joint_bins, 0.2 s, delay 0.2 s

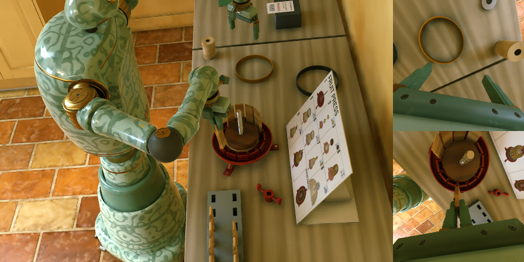R joints 101 38 -98 118 -125 100 -20, 419 -135 210, 10 0 -99, 93 -34 10, 7. L joints 108 60 -121 86 -106 84 -130, 495 421 152, 0 0 -100, -79 62 0, 110. Torso joints 368. Base. Camera 602 -1290 1489, -15 66 -74, 99 7 -13

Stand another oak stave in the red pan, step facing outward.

121 111 127 122 120 127 148 0 128 128 128 128 128 128 128 255 128 128 128 128
